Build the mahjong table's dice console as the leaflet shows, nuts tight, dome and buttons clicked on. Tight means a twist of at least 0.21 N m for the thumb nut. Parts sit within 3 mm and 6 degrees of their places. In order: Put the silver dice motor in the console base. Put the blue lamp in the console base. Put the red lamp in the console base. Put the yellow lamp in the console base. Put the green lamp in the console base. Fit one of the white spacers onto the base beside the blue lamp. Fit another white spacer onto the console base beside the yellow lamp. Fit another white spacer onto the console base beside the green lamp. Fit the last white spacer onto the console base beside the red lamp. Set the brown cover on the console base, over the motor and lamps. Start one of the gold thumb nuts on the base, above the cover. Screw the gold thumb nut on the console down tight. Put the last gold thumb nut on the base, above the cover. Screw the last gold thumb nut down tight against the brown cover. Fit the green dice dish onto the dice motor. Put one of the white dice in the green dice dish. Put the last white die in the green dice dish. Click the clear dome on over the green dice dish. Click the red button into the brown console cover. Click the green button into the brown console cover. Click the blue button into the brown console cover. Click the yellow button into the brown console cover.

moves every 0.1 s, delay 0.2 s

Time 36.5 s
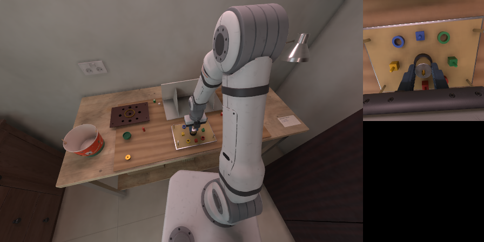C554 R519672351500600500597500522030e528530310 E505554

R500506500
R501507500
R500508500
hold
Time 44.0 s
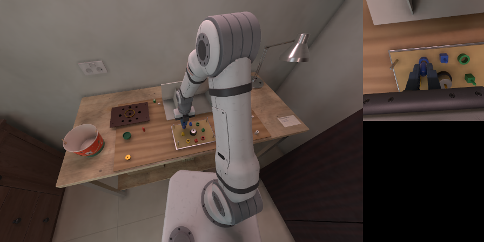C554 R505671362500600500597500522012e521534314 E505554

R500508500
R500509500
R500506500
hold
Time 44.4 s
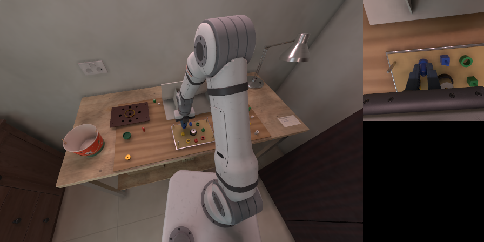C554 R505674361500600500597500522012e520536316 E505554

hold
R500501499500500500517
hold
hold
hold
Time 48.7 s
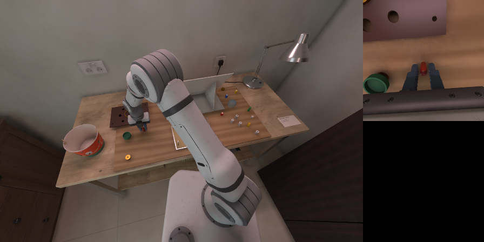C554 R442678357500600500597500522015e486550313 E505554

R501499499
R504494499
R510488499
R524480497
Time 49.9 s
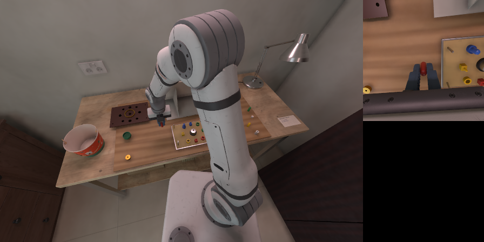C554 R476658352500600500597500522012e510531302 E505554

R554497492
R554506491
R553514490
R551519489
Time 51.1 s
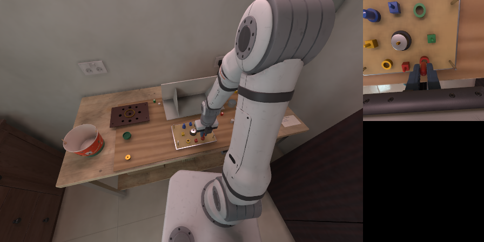C554 R532669341500600500597500522012e536525302 E505554

hold
hold
R499501499
R499503499
R500505500
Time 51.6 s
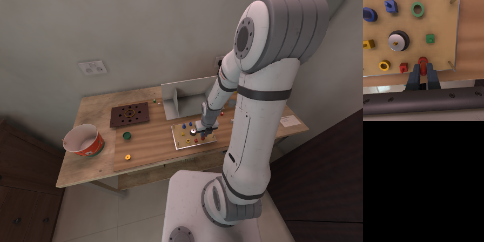C554 R533671341500600500597500522012e536526304 E505554

R500507500
R500509500
R500510500
R500506500
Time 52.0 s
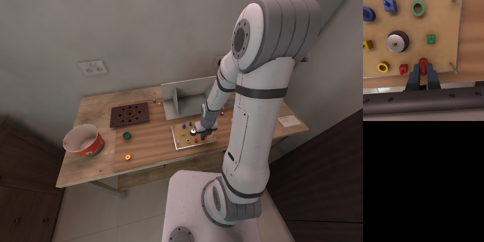C554 R532673341500600500597500522012e536527306 E505554

hold
hold
R500501500500500500517
hold
hold
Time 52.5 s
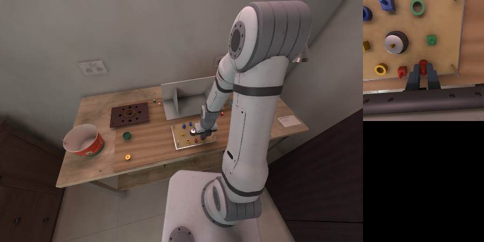C554 R532675341500600500597500522012e535529309 E505554

R500500500
hold
hold
R500493500
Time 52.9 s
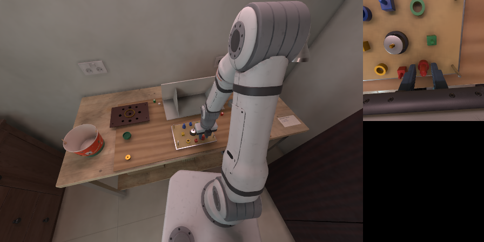C554 R532675341500600500597500522029e535529309 E505554

R500480500
R507470502
R520468507
R533474512
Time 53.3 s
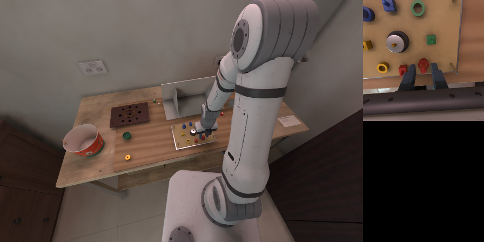C554 R532671341500600500597500522029e536527304 E505554

R542483516
R547490517
R549494518
R549497517
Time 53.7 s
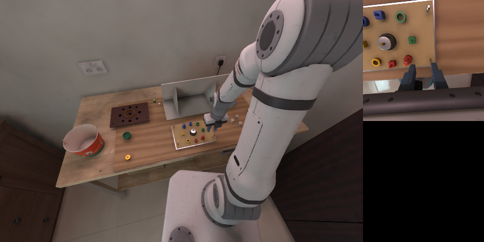C554 R545660346500600500597500522029e542523296 E505554

R550500516
R550504515
R550508514
R549511514
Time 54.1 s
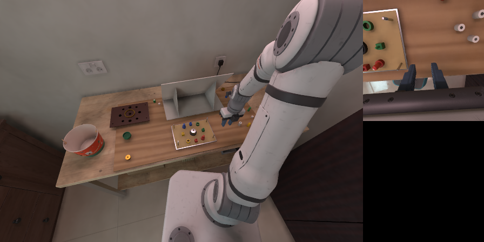C554 R566659353499600500597501522029e552525300 E505554

R549512514
R549512515
R548512515
R542511512
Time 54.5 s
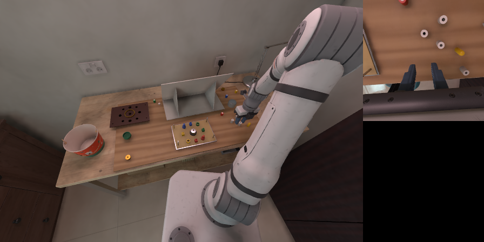C554 R588663359499600500597501522029e563531307 E505554

R532509509
R519505506
R507502502
R501500500
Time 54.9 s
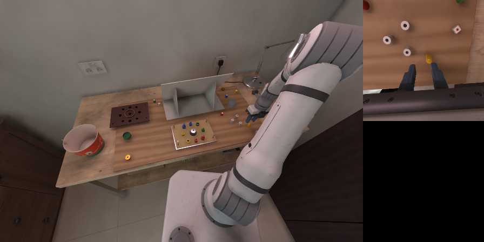C554 R606668364499600500597501522029e573538313 E505554

hold
hold
R499511501
R499522501
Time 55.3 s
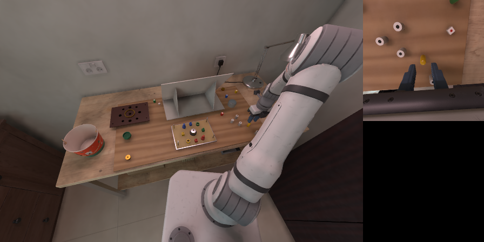C554 R608668365500600500597500522029e575539314 E505554

R500525501
R500520500
R500512499
hold
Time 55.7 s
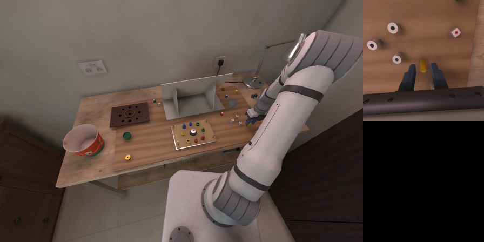C554 R608677365500600500597500522029e577543317 E505554

hold
hold
R499499500500500500470
hold
R500500500
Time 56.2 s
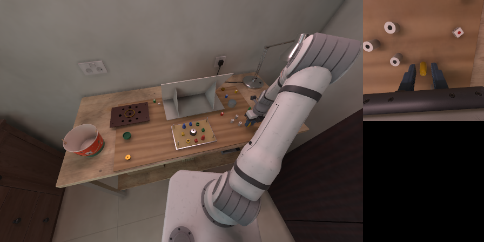C554 R608679365500600500597500522029e578544319 E505554

hold
hold
hold
R498494499
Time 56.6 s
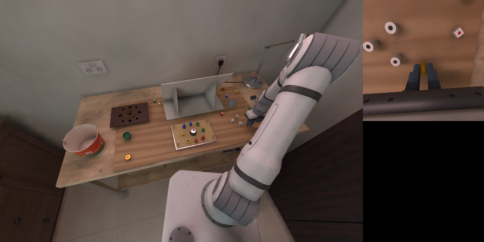C554 R608678365500600500597500522012e578544319 E505554

R494482498
R483474495
R468474491
R458479487
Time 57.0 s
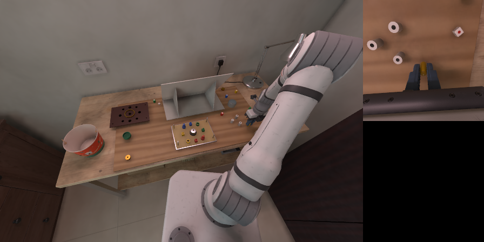C554 R606675365500600500597500522012e576542317 E505554

R454483486
R453486486
R452489486
R452490486
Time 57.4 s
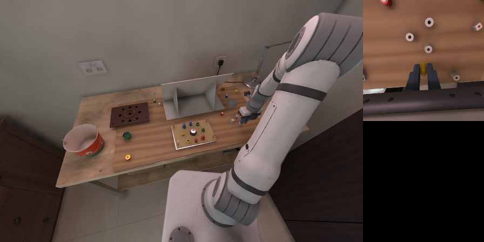C554 R590665360501600500597500522012e565532309 E505554

R452490486
R451492486
R451494486
R451497486
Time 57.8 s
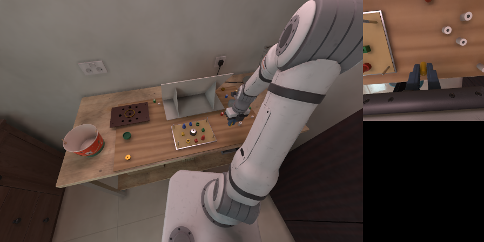C554 R569661354501600500597499522012e553526302 E505554

R451499486
R451501485
R451502485
R451503485
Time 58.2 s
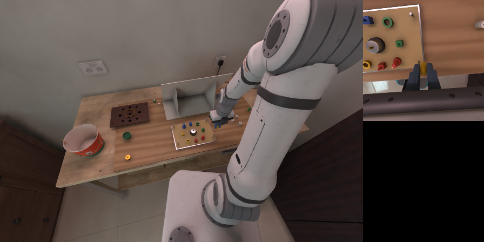C554 R548659348501600500597499522012e543523296 E505554

R451505485
R453509486
R454514487
R463518489
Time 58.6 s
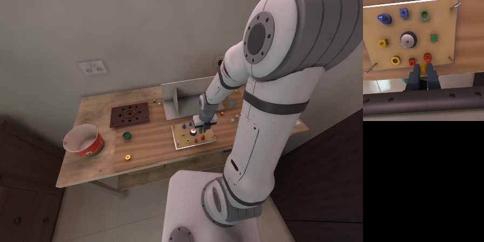C554 R527660341501600500597499522012e534522293 E505554

R477520493
R490517497
R497510500
R499504500
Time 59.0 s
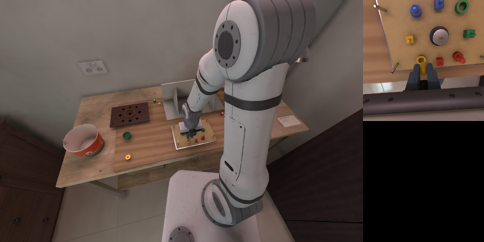C554 R511668336501600500597499522012e526525298 E505554

hold
hold
hold
R501503500
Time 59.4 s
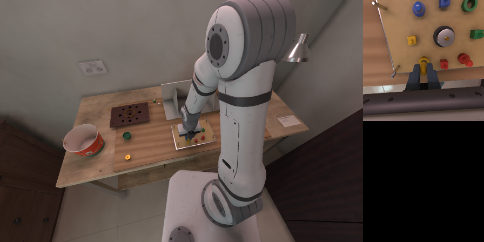C554 R510670336500600500597500522012e524526301 E505554

R501505501
R501506501
R500507500
R500509500
R500510500
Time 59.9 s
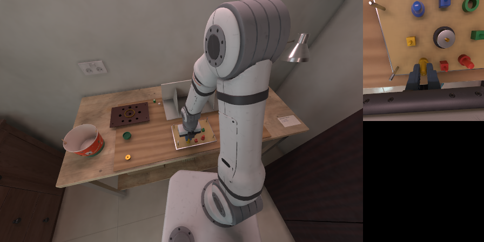C554 R511672336500600500597500522012e523527303 E505554

R500506500
hold
hold
R500502500500500500517
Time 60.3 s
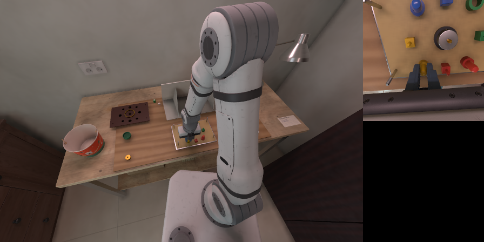C554 R511675336500600500597500522012e522529306 E505554

hold
hold
hold
hold
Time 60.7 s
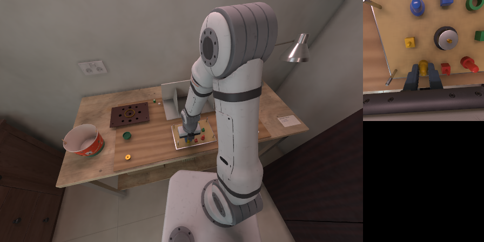C554 R511676336500600500597500522022e522529306 E505554

hold
R500494500
R500483500
R506475503
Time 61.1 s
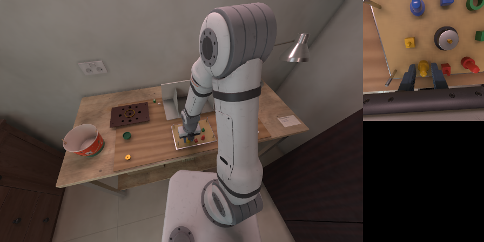C554 R511676336500600500597500522029e522529306 E505554

R516475510500502500500
R528479519500504500500
R536482525500505500500
R541485527500506499500
